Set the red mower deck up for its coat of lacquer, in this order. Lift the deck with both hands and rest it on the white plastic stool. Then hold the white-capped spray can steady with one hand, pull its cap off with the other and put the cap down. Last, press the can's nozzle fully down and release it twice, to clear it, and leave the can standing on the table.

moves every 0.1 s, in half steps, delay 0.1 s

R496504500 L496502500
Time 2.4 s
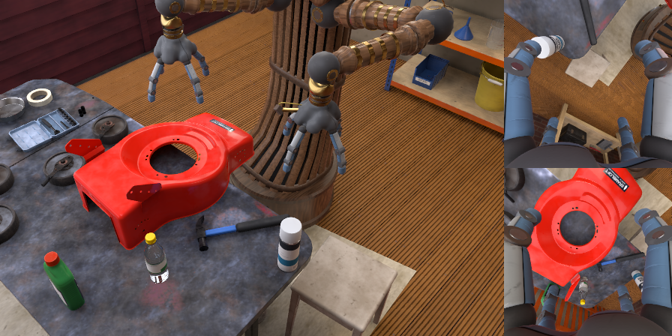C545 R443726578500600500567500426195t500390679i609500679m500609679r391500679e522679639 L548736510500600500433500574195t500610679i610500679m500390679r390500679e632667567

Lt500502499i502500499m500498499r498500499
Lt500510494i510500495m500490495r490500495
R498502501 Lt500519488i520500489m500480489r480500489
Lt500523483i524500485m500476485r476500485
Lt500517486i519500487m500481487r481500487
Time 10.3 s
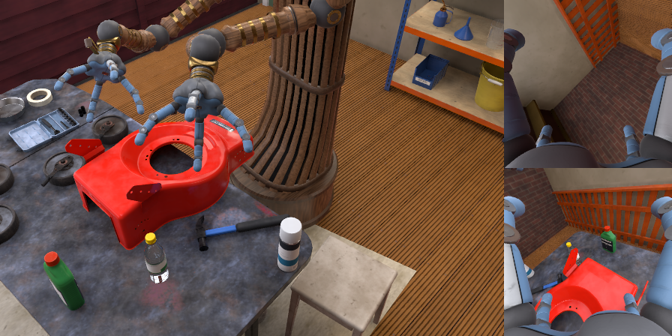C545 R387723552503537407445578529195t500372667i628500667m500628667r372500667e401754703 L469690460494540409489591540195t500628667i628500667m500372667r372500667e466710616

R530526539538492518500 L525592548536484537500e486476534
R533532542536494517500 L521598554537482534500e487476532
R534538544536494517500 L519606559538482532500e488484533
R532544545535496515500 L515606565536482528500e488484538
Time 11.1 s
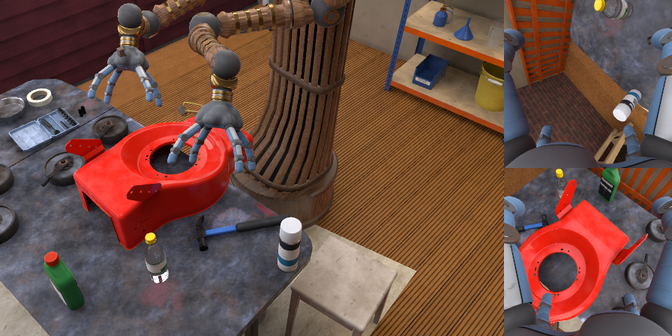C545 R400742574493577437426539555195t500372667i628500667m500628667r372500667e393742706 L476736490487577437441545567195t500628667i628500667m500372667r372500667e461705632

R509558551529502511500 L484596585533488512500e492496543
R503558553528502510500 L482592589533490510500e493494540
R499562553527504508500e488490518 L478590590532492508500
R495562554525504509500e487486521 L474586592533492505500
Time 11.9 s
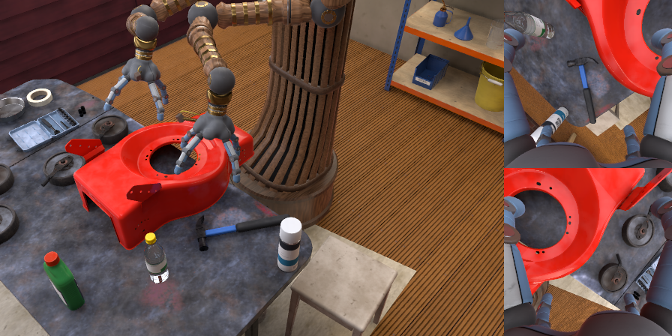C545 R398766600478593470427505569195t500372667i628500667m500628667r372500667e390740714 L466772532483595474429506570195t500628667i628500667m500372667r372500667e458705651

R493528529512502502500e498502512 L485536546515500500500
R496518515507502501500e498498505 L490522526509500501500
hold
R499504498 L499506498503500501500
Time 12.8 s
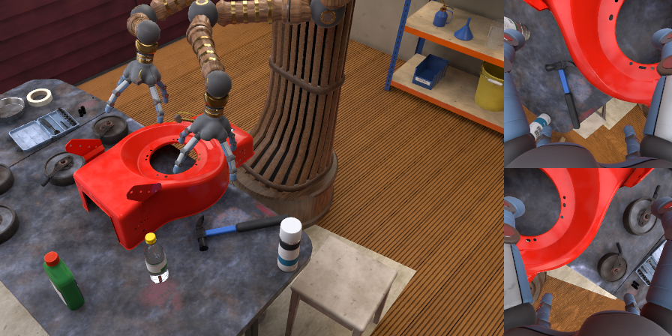C545 R397770605476594475428500570195t500372667i628500667m500628667r372500667e389740716 L464776540482597481428500570195t500628667i628500667m500372667r372500667e458705654

hold
hold
hold
R499520498 L499516498
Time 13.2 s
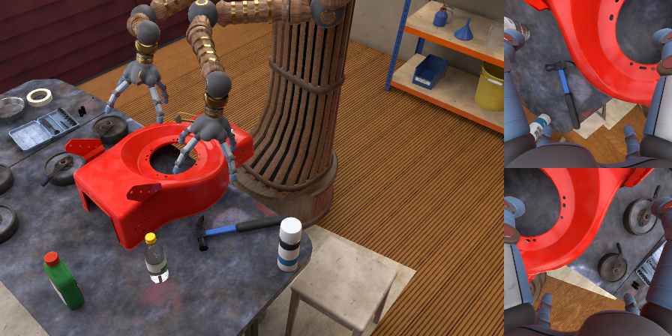C545 R397770605476594475428500570195t500372667i628500667m500628667r372500667e389741716 L464777539482597481428500570195t500628667i628500667m500372667r372500667e458705654

R499538498 L497532497
R497558499 L495548498
R498572501500502500500e510532518 L496560500
R498576501e510532518 L497564499
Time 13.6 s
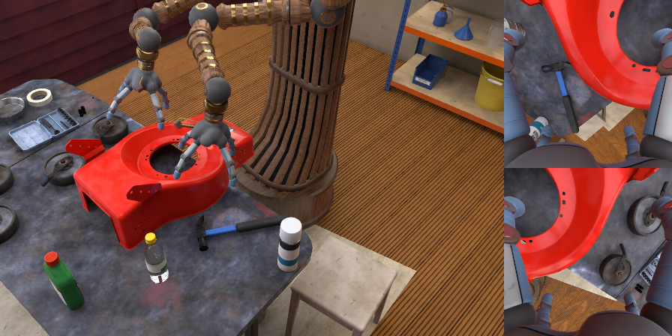C545 R397782605476594476429500570195t500372667i628500667m500628667r372500667e391747718 L464786540482597482428500570195t500628667i628500667m500372667r372500667e459711654

R499572498e511530515 L499560498
R499570498 L499560498
R499568498 L499558498
R500566500 L501560497
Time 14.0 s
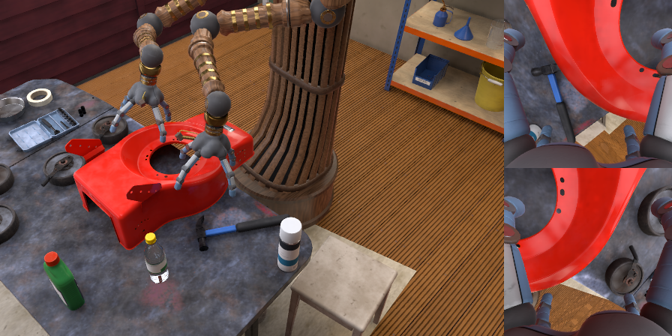C545 R397797605476594476429500570195t500372667i628500667m500628667r372500667e394754721 L464798539482597482428500570195t500628667i628500667m500372667r372500667e460718653

R499564498t500504503i497500503m500497503r504500503e511524510 L499556498t500497502i497500502m500503502r503500502
R499554498t500509507i492500507m500492507r509500507 L499548498t500491506i492500506m500508506r508500506
R499540498t500512509i488500509m500488509r513500509 L499534498t500488509i488500509m500512509r512500509
R503524497t500512507i487500508m500487508r513500508 L498520501t500490508i489500508m500511508r511500508
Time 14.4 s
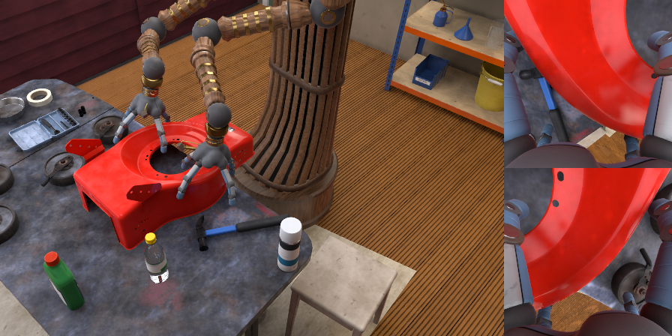C545 R397808605476594476429500570195t500380673i621500672m500621672r379500673e397759723 L463808539482597481428500570195t500620672i621500672m500379672r379500672e461724653

R504510494t500511506i486500507m500486507r514500506 L494508502t500491506i488500507m500512507r512500507e499494507
R506506493499500498500t500509503i487500504m500487504r513500503 L493504503t500491504i487500505m500513505r513500505
R506508493498500496500i487499504m500489502r511500502 L493506505t500492502i486501504m500513503r513500503
R506510493498498494500t500505500i489498503m500490500r511499501 L494506507t500493501m500510501r511500501
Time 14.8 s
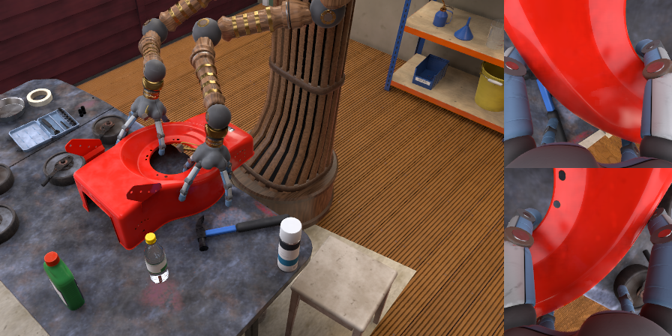C545 R397809604477594474429502571192t500393679i614502675m500605679r390502677e398760723 L463808540482597481428500569194t500608679i613497676m500394679r391499678e460723654

R508510492496498495500t500504500i492498503m500488500r516498502 L492506508t500496500i492503503m500511500r514501501
R509512492495500493500t500505500i493497504m500488500r518497503 L491506508t500496500i489504503m500511500r515502502
R509512490497500493500t500507500i494497504m500488500r520495503 L489504509t500495500i483504503m500511500r516503502
R508514488495498493500t500508500i491497505m500488500r520493504 L487504510t500491500i494505504m500511500r517504502
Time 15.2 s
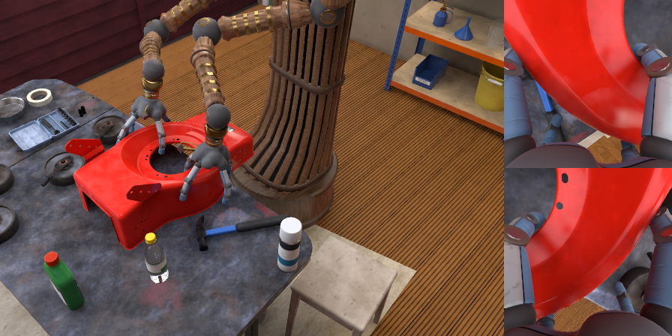C545 R398809604480594471429507570171t500400679i618503674m500591679r392508675e399762725 L462809541482597481427500569174t500602679i611494675m500408679r394496677e460723654

R510514487494498492500t500507500i488497505m500488500r520492504 L487504510t500492500i490506504m500511500r517504502
R509516485494500492500t500506500i486496505m500488500r522491504e504508505 L485502511t500493500i484507504m500511500r518505503
R511518484494502492500t500492500m500488500 L483502512t500507500i493508505m500511500r519506503
R511520484494500492500i488495506m500488500 L481502512499506498500i495508504m500511500r514507503
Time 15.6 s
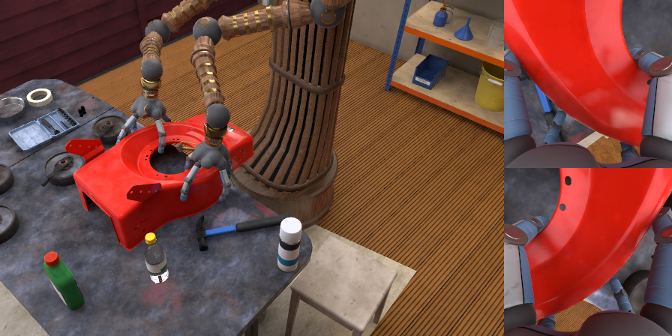C545 R399810603484593467429513569152t500404679i619505673m500576679r394513674e399764727 L462809541482597482427499568155t500596679i612491674m500421679r395492676e460723655

R512520482494500492500i489495506m500488500r522487505 L480502515i489509505m500511500r507508503
R514522481494502492500m500488500r523487505 L478502516i489510505m500512500
R515524478494502492500i486495506m500488500 L478504516i490511505m500512500
R515524478494502492500i485495507m500489500r523484506 L477504518i493512505m500512500r506510503
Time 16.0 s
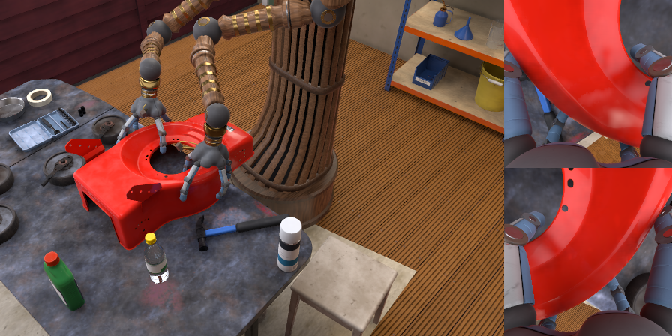C545 R400810603489592464430518569145t500397679i622505672m500562679r395518673e400766729 L461809542481597482427499568148t500603679i616488674m500435679r394489676e460723655

R514526477495502493500m500495500r523482506 L476504519i491512505m500511500
R516526476496502495500i486495507m500496500 L474504520i489513505m500506499
R518526475i486494507 L472504521i487514505m500504499r504512502
Li488514505
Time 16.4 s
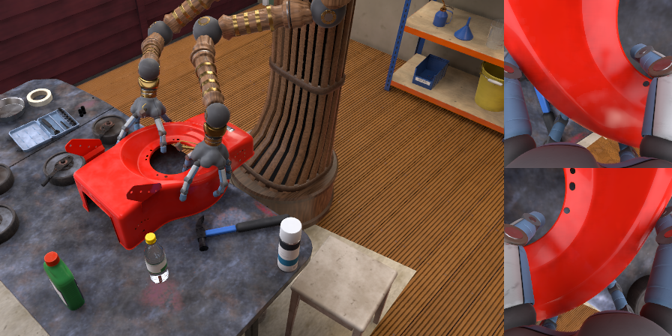C545 R401810602490592462430520568139t500397679i622507672m500555679r395522672e401767729 L461808542481597482427498568138t500603679i616485674m500445679r394487676e460722655

Ri497493502 Li491515505m500501500
Rr523478507
Li492515505
Ri495492503r523478507
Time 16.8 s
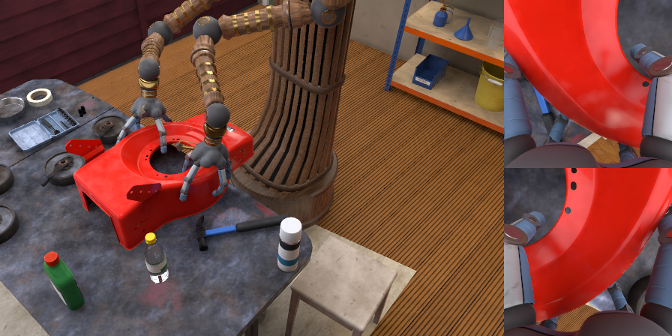C545 R401810602491592463430520568138t500397679i626508670m500555679r397522672e401767729 L461809542480597483427497568137t500603679i616485674m500446678r394486676e460722655

Li490515505
hold
Ri494493503r523478507
hold
Ri495493503
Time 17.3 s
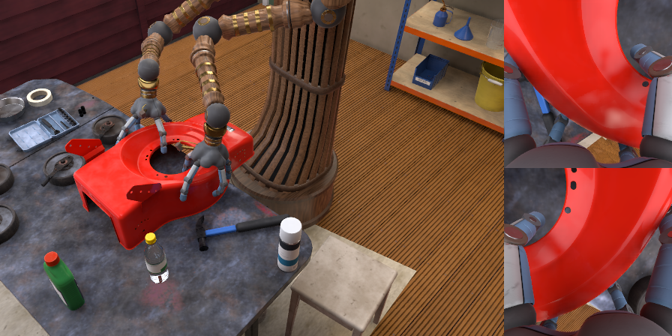C545 R401811602491593463430521568138t500397679i626508669m500555679r397522672e401767729 L461809542480597483427497568137t500603679i616485674m500446678r394486676e460722655

Rt500510501i488492506m500492498r520478508 Lt500489501i494515504m500508499r514514505
Rt500526502i467492512m500473491r541478507 Lt500473501i472515509m500527491r537514506
Rt500539501i446493514m500457482r562478502 Lt500460500i449515510m500542481r558514503
Rt500537498i439493512m500459479r571478498 Lt500464498i441515509m500539480r565514500
Rt500532498i440493512 Lm500530485
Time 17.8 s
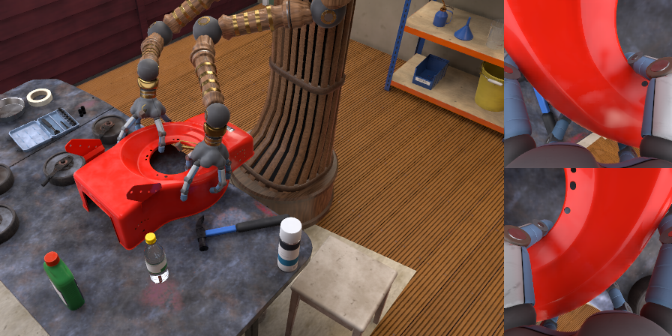C545 R401811602491593464430520569110t500414681i619508671m500544676r398523673e401766728 L461808543481597483427497568101t500584680i610483674m500463674r398485677e460722655

R514522477 L475504517
R513514479t500531498m500460480 L475496517
R513504479491500499500r571476497 L477486517495506498500i450519509m500531484
R514488481e502502506 L477468518493506499500
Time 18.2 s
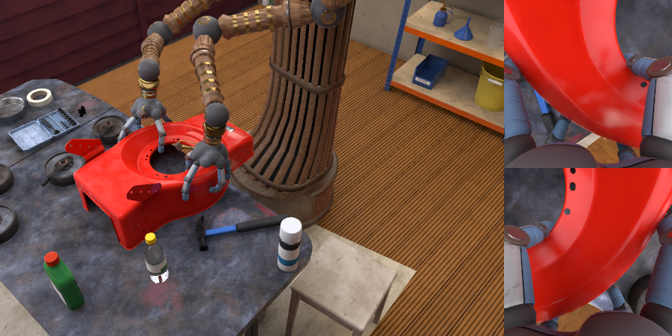C545 R401810602490593464431520569110t500415680i616510672m500545677r398524673e401767728 L461808543481597483427498568104t500585680i606481674m500462674r400483677e460722655

R514470483489500500500e497494503 L478450520
R517450484487500501500e494492502 L480436519492506501500
R520434487488500503500i446487509m501458477e493488499 L483432521
R520432487489500505500e492484497 L485434520494506507500
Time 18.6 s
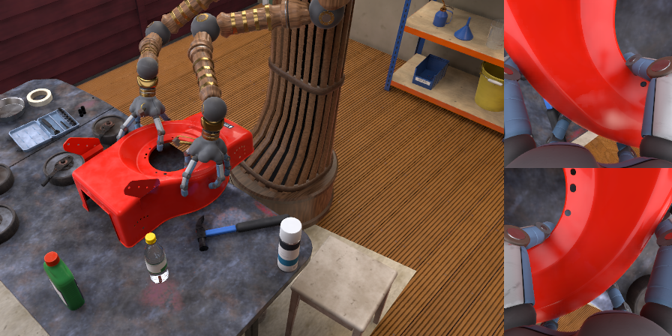C545 R400805602491592462430521569109t500417680i612513673m499546678r397525673e399764729 L460800543483597480427501568104t500586680i605481674m499462674r400483677e459718659

R520440485490500507500e493486494 L484444518494506507500
R517450484e493490494 L480456515494508507500
R517460484e495492493 L480466515
R518472486e498496494 L480476515
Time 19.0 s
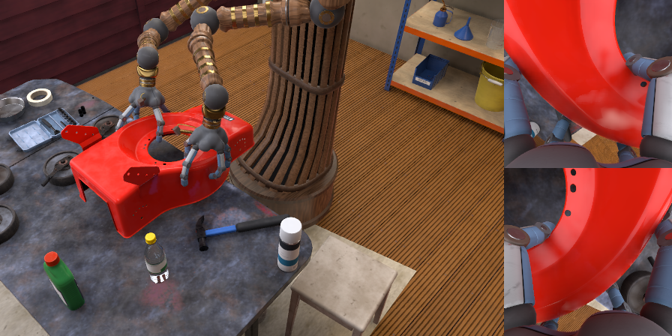C545 R401797602490591460430522568110t500416680i611514673m498546678r397525673e397762729 L461792544482596478427501568104t500586680i605480674m499462674r400483677e459714661

Re500498496
hold
R517482484
L480486515
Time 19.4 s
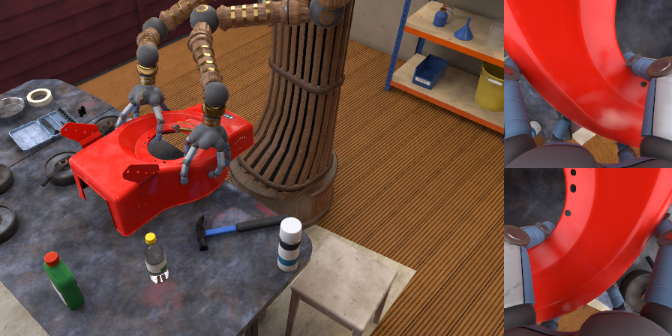C545 R401796602490591461430522568110t500416680i611514673m498546678r397525673e397761729 L461791544482596478427501568104t500586680i605480674m499462674r400483677e459713661

R517472484 L481476517496506506500
R516460487491500504500 L483466521
R514446487491496504500 L483450527496502506500e500466535
R512434486493492503500 L488438533497498503500
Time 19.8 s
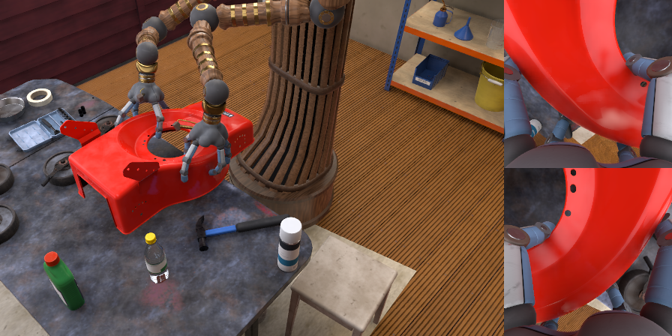C545 R401791602490591460429522567110t500416680i611514673m498546678r397525673e396759729 L461786545482596478426501567104t500586680i605481674m499462674r400483677e459710663

R506420484493486503500e477458486 L495424544497492503500
R505410481493480503500e472450486 L502416556498486505500
R502400475493474503500e473442479 L509408566496478506500
R505396467493468503500e476436474 L515402570495474504500
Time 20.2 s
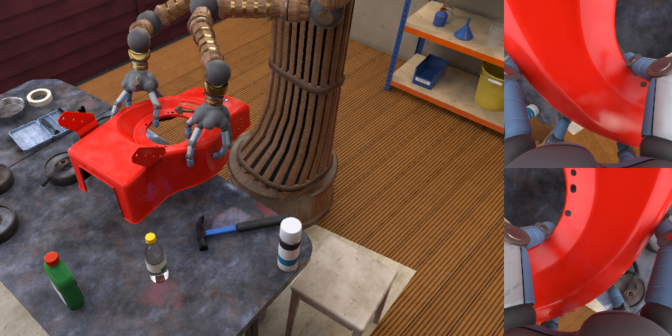C545 R398776601496591459420522556110t500417680i611514673m498546678r397525673e391749726 L466771554485596476417501555104t500586680i605481674m499462674r400483677e460701673

R512394458492464501500e478432464 L519398570497470503500
R520392450492464501500e482432453 L521398565497468503500
R530390439492464501500e488428438 L525398552494470502500
R543390429492466501500e496428430 L528396540494472502500
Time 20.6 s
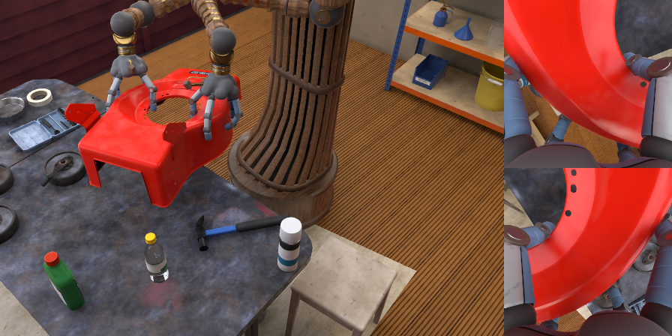C545 R397757594508591460408522532110t500417680i611514673m498546678r397525673e387734717 L476751566492596472405501531104t500586680i605481675m499462674r400483677e463691687

R558394423492470501500e505430421 L533400521494476502500
R569400422492474501500e513434418 L538408503494480502500
R581408419491478499500e519436418 L544418490494484502500
R592416421491482499500 L550426480494488502500
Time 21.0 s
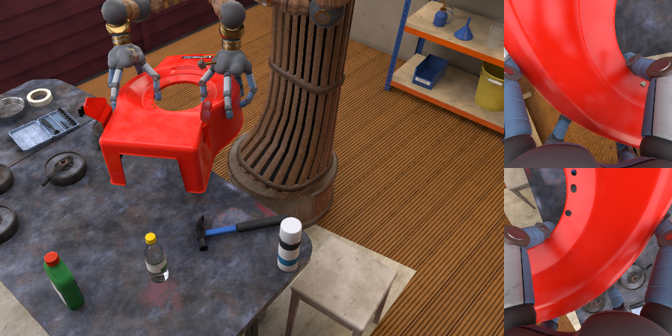C545 R406739579516591462404522514110t500417680i611514673m498546678r397525673e389720699 L489733567497596471401501512105t500586680i605481675m499461674r400483677e464682686

R602426423491486499500 L559434475494490501500
R610434427491488499500 L564442472494492501500e500460461
R617444432491488499500 L570452470494494501500e502458454
R623450436493490499500 L576458469494496501500e501462447
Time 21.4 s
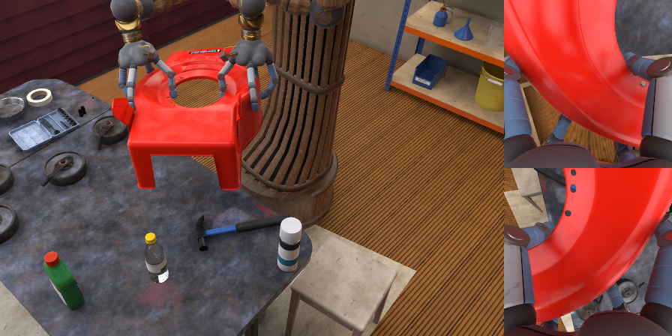C545 R424729564519591464403522504110t500417680i611515673m498546678r397525673e397711682 L507724560500596472400501502105t500586680i605481675m499461674r400483677e463673673

R627460441490492498500 L579468470494496501500e502464445
R629466445490492498500 L581474471494496501500e505464441
R631472450490492498500 L582480473494498501500e508464438
R633476456490494498500 L585484474494498501500e512462432
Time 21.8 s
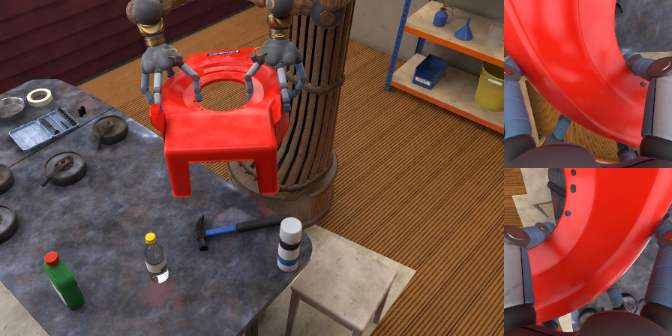C545 R446726553521591465402522499110t500417680i611515673m498546678r397525673e407706669 L529721554501596472400500497105t500586680i605481675m499461674r400483677e464664655

R635482459490494498500 L586490478493498499500e513472429
R636486461490494498500 L586494478e509502409
R635490464492494497500 L586498478494500501500e514504400
R635492466 L586500478494500501500e526484408
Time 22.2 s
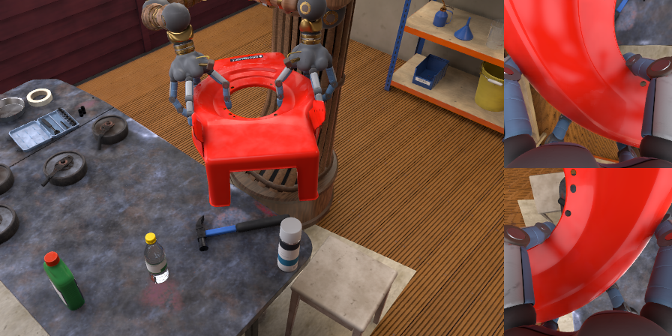C545 R469728544523591466403522495110t500417680i611514673m498546678r397525673e419705658 L552722549502596472400500493105t500586680i605481675m499461674r400483677e468661632

R635494470490496498500 L587504480e537468414
R635498474490496498500 L588506482493502499500e544466416
R636502476 L586510482e552468414
R633506475 L585514479e560470411
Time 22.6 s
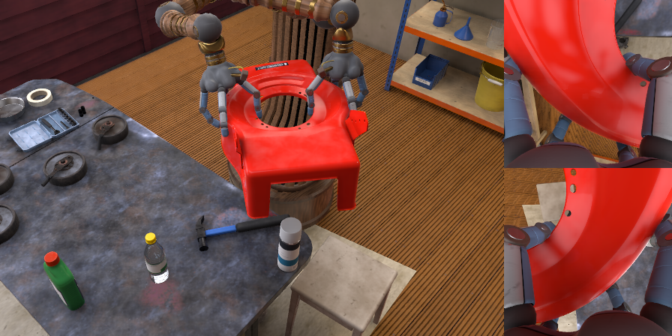C545 R493733538523591466403522493109t500417680i611514673m498546678r397525673e432705648 L576727544503596472400501490105t500586680i605480675m498461674r400483677e479655608

R630508479 L582518478493504499500e564482411
R629512481 L580520479e560518402
R628516484 L579526481e566530400
R626520485 L580530479494508501500
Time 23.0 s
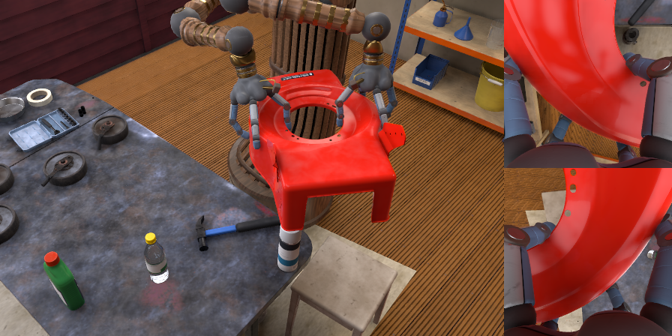C545 R515741532523591466403522492109t500417680i611514673m498546678r397525673e446707641 L598735539504596472401501490105t500586680i605481675m499461674r400483677e494657584

R625526487490504498500 L579536477
R624530490490506498500e573512477 L577540476493510499500
R617536493492506497500e570508481 L571546474493512499500
R612542497492508497500 L565552474494512501500
